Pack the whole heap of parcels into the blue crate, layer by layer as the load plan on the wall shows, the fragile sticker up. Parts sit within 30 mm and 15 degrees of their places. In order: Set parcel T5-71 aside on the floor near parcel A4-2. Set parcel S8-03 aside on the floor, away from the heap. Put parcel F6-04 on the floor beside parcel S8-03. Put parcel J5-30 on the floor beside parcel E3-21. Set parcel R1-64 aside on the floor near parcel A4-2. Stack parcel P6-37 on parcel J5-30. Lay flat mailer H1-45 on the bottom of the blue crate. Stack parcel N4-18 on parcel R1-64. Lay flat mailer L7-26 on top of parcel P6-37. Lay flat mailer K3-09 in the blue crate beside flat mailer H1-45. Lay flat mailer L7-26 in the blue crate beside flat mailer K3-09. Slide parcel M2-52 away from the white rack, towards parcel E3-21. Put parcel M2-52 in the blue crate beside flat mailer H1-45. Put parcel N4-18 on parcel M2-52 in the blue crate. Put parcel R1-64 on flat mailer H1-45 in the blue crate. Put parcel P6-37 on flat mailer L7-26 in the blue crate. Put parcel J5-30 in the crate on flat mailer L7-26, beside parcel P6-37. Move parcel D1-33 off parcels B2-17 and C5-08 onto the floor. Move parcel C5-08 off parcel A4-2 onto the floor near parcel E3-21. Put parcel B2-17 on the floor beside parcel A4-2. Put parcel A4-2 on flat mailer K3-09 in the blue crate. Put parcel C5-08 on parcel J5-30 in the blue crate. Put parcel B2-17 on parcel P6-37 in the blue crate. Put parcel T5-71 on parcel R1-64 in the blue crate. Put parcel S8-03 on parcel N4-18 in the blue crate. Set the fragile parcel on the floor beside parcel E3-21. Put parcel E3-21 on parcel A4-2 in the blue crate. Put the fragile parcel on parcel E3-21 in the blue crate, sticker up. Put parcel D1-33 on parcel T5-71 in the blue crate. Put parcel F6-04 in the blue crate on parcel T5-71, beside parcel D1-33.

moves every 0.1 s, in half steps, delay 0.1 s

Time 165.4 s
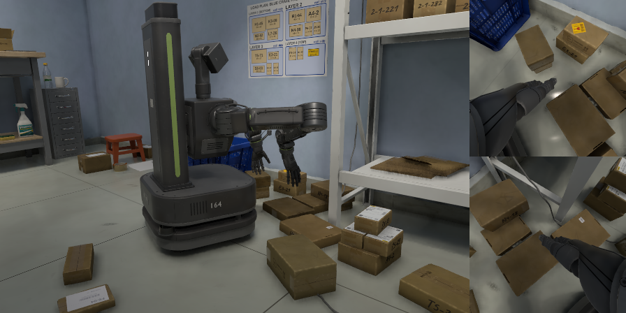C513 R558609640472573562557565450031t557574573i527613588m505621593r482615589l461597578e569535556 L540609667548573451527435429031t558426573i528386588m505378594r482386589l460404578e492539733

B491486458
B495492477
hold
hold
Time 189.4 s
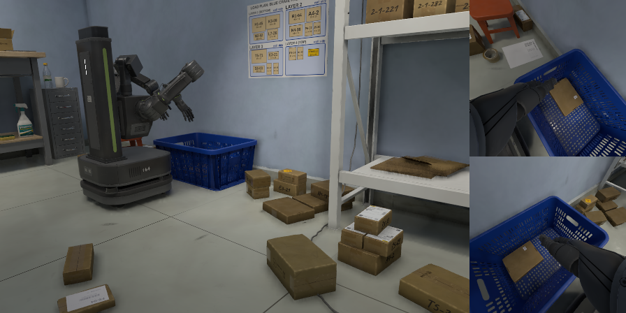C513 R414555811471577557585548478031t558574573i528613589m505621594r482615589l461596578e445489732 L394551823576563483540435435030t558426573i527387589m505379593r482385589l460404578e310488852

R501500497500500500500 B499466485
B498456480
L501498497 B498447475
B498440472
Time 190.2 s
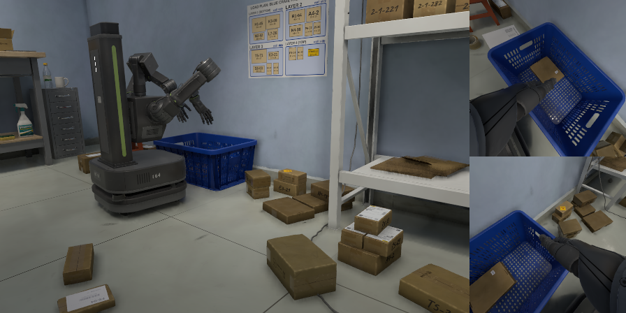C513 R451555768479577561581548466031t558574573i528613589m505621594r482615589l461596578e469489689 L433551783573563473531435430030t558426573i527387589m505379593r482385589l460404578e351488825

B497436470
B498441473
R498498501 B498448476
B499457480
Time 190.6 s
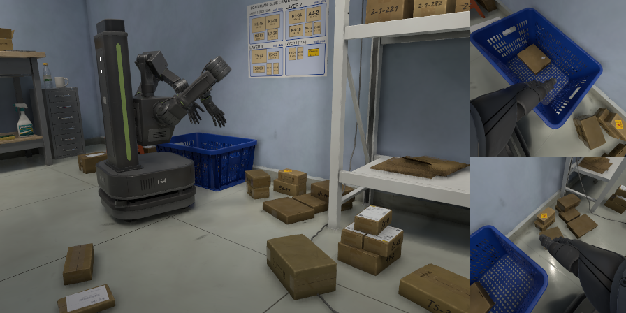C513 R471555739484577562578548460031t558574573i528613589m505621594r482615589l461596578e482489658 L454551755571563468525435428030t558426573i527387589m505379593r482385589l460404578e376488804

B499468485
B500479490
B500490495
B503494497
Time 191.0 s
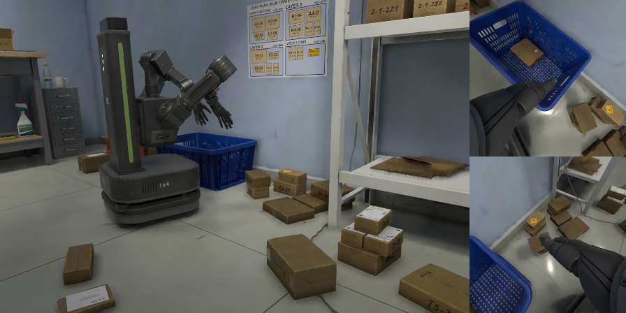C513 R479555725487577563576549457031t558574573i528613589m505621594r482615589l461596578e488489641 L463551742569563465522435427030t558426573i527387589m505379593r482385589l460404578e389488792

B509490495
B516480489
B522470484
B528462480
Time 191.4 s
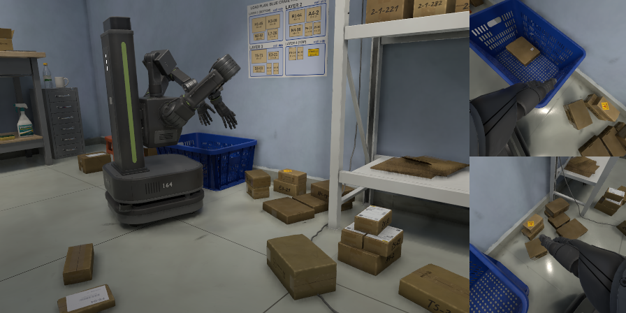C513 R487555721488577563575548455031t558574573i528613589m505621594r482615589l461596578e493489637 L471551738568563463520435427030t558426573i527387589m505379593r482385589l460404578e396488790

B533456477
B537451474
B540447472
B541445470
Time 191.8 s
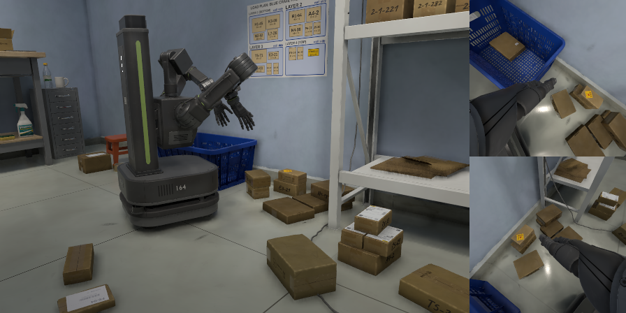C513 R511555705493577564572548450031t558574573i528613589m505621594r482615589l461596578e510489622 L496551723566563458515435426030t558426573i527387589m505379593r482385589l460404578e424488780

B541445470
B540446470
B539448472
B536452474
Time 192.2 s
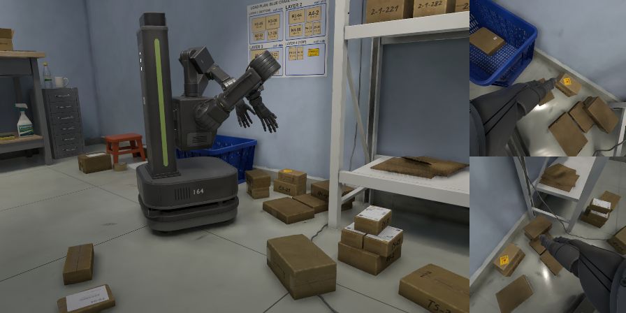C513 R539555683498577564567548444031t558574573i528613589m505621594r482615589l461596578e531489601 L526551702562563453509435424030t558426573i527387589m505379593r482385589l460404578e459488766

B532457477
B527464481
B521472485
B515481490
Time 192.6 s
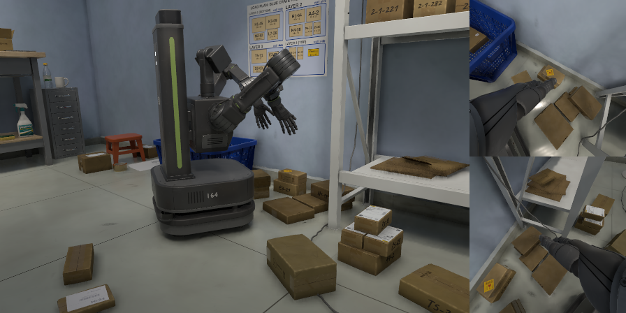C513 R559555665502577564563549440031t558574573i528613589m505621594r482615589l461596578e546489582 L547551685559563449504435424030t558426573i527387589m505379593r482385589l460404578e485488752

B508491495
hold
hold
hold
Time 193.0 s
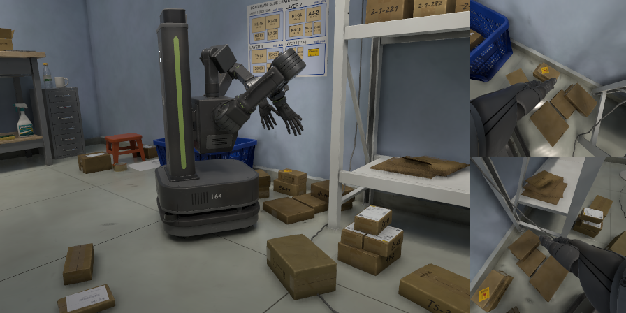C513 R563555662503577564563548439031t558574573i528613589m505621594r482615589l461596578e550489577 L551551682558563448503435424030t558426573i527387589m505379593r482385589l460404578e493488748

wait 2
R502500499 L502500499
R511500501 L511500501
R528504503 L528502503
R559506506 L559506506
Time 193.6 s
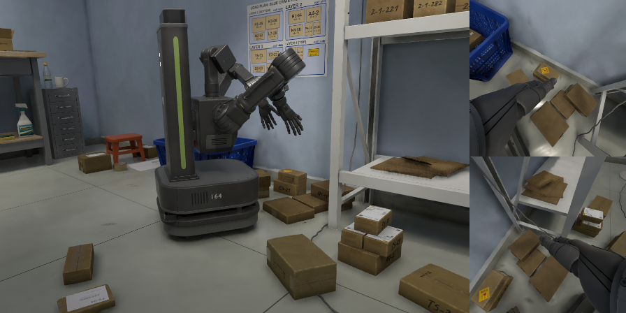C513 R563555662503577564563548439031t558574573i528613589m505621594r482615589l461596578e551489577 L551551682558563448503435424030t558426573i527387589m505379593r482385589l460404578e493488748

R587512509 L588510511
R614514512 L613514515e558524483
R629516514 L628516516e564526476
R636518515 L637518517e569530473
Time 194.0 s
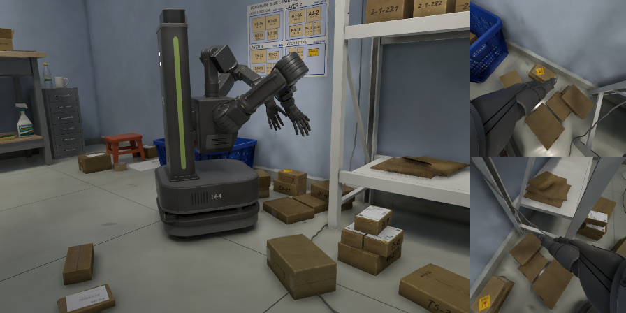C513 R574556663503577564563549439031t558574573i528613589m505621594r482615589l461596578e554493578 L563553683558563448503435424030t558426573i527387589m505379593r482385589l460404578e499491747

R640518514 L639518519e571534468
R642518515 L641518518e573538465
R642518515 L639518519e573542461
R635524514 L634524516e573546459
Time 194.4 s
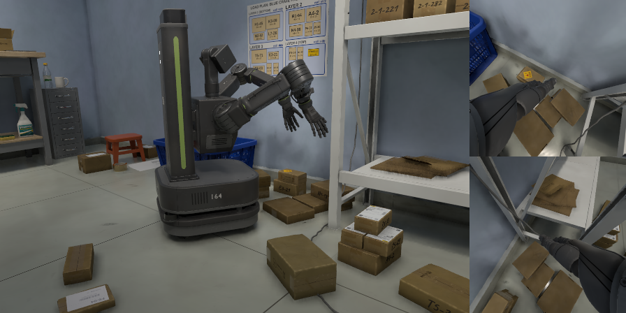C513 R595559666502577564562549439031t558574573i528613589m505621594r482615589l461596578e559499581 L584555685557563448503435424030t558426573i527387589m505379593r482385589l460404578e510496742

R623534514 L623534515e569550460
R596558510 L597558512e561554467
R568582507 L566582509e551556475
R539608504 L538608506e541558484
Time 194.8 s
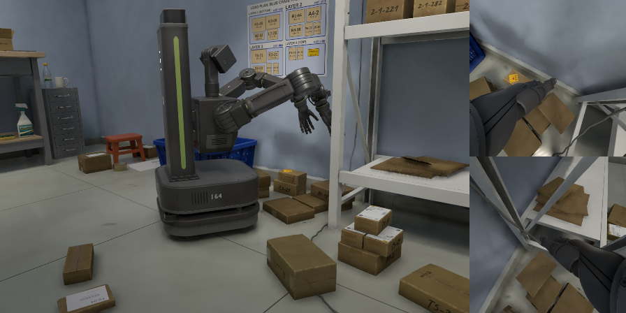C513 R615564668502577564562549439031t558574573i528613589m505621594r482615589l461596578e564506588 L603560688557563448503435424030t558426573i527387589m505379593r482385589l460404578e520503736

R518626502 L518626502e535560490
R506636500 L507636502e534564493
R500642500 L500640500e533568491
R498642501 L498642501e532572489
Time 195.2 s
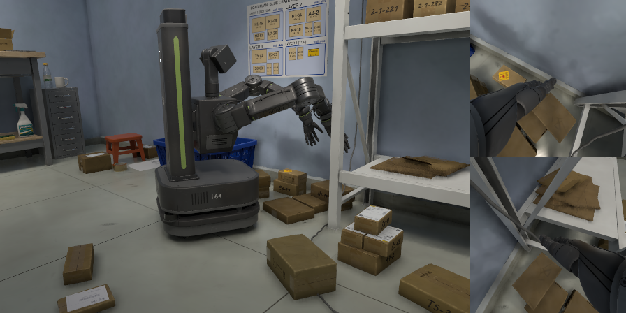C513 R620582668503577564563548439031t558574573i528613589m505621594r482615589l461596578e568515592 L608578688558563448503435424030t558426573i527387589m505379593r482385589l460404578e526512734

R498642501e518584521 L498642501
R497638499e515590520 L497638499e527594493
R497628499 L497628499e521596495
R497602499 L498604501
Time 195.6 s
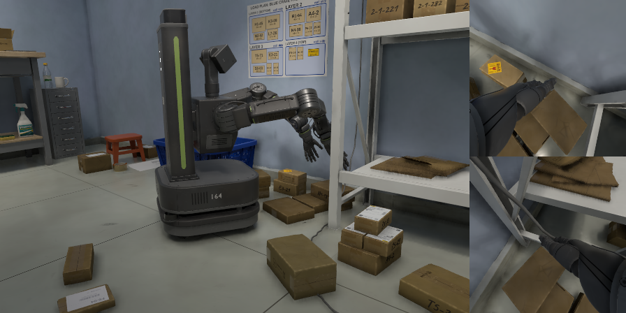C513 R620604668503577564563548439031t558574573i528613589m505621594r482615589l461596578e571527595 L608600688558563448502435424030t558426573i527387589m505379593r482385589l460404578e531523733

R497574499 L498576501
R498544501 L498544501
hold
hold
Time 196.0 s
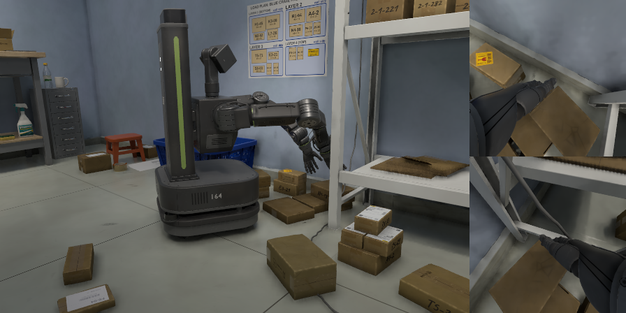C513 R620618668503577564563548439031t558574573i528613589m505621594r482615589l461596578e572536597 L608614688558563448503435424030t558426573i527387589m505379593r482385589l460404578e533534732

hold
hold
R516510499499500498500 L513510500
R531518498 L528520501e509534484
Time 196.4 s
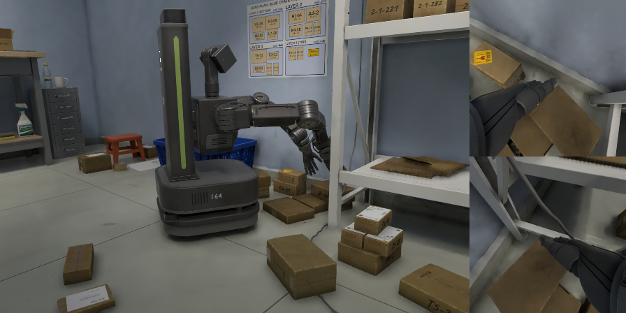C513 R620619668503577564563548439031t558574573i528613589m505621594r482615589l461596578e572537598 L608615688558563448503435424030t558426573i527387589m505379593r482385589l460404578e533534732

R542520501 L540522501
R542516501 L542518501498500501500e509556482
R532520502 L532520500e501558491
R519532500 L518532502e500558494
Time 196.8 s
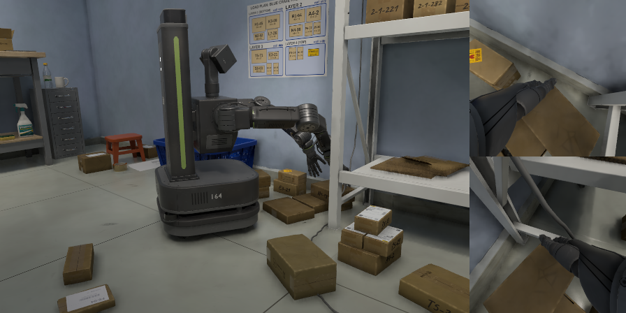C513 R626622668503577564563548439031t558574573i528613589m505621594r482615589l461596578e572540600 L614618688558563448503435424030t558426573i527387589m505379593r482385589l460404578e534539729

R508548499 L507548502
R502562499 L501562502
R500566500 L498568501
R498564501 L498566501
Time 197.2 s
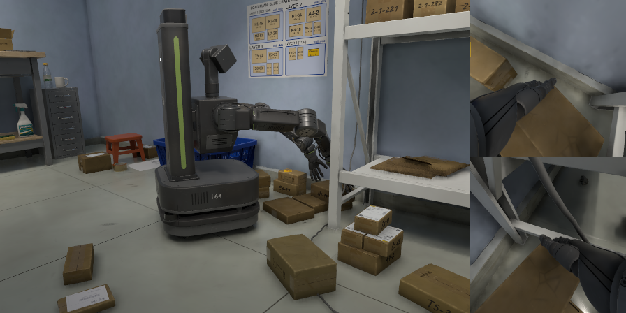C513 R627630668503577564563548439031t558574573i528613589m505621594r482615589l461596578e571546603 L616626689557563447503434425030t558426573i527387589m505379593r482385589l460404578e534547728

R498550501 L500550500
R498534501i500498502m500497502r500496503l500497503 L500534500i500503502m500503502r500497497l501502502
R497518503i500499500m500499501r500498502l500499501 L503518495m500504503r500502501l501503502
R494508508t499501500i500498502m500497503r500496504l501498502 L503508491i500501501m500501501r499496495l501500501
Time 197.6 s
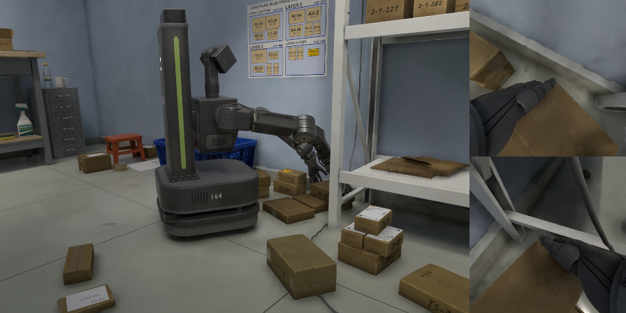C513 R627637668504577564563548439030t558574573i528612589m505620595r482613590l461595579e570552606 L616634689558563447503434425029t558426573i527389590m505380595r482384588l461405579e534554725

R492502513t497502499i499496503m500494504r501494505l501497502 L506502485t499499500i499504503m500505504r500498498l501502502
R492500513i499494505m500491506r501491506l501495504 L506498487i499507505m500508506r500499499l502505504
R493500511t497502499m500492505 Li499509506m500511507r501503503l502507505
Rt496502499i499493504m500490506r501492504l501494504 L503498491500500500500m500508505l502507504
